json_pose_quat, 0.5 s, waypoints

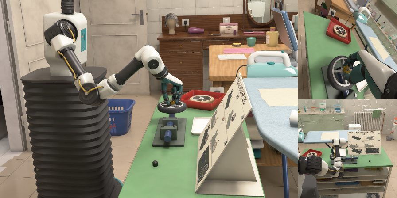R 551 -284 105, 0 0 -100, 72 70 0, 20, tips 11 29 124, 24 62 125, 6 66 125, -9 40 59, -21 40 54. Base. Camera 717 -1854 588, -16 95 -29, 99 15 -4
{"arm": {"position": [0.551, -0.284, 0.105], "rotation": [0.001, -0.389, -0.921, 0.000], "gripper": 0.020, "thumb": [0.011, 0.029, 0.124], "index": [0.024, 0.062, 0.125], "middle": [0.006, 0.066, 0.125], "ring": [-0.009, 0.040, 0.059], "little": [-0.021, 0.040, 0.054]}, "base": [0.000, 0.000, 0.000]}

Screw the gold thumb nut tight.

{"arm": {"position": [0.554, -0.283, 0.105], "rotation": [-0.001, -0.716, -0.698, 0.000], "gripper": 0.000, "thumb": [0.023, 0.058, 0.112], "index": [0.022, 0.050, 0.121], "middle": [0.006, 0.050, 0.119], "ring": [-0.010, 0.041, 0.057], "little": [-0.021, 0.041, 0.052]}, "base": [0.000, 0.000, 0.001]}
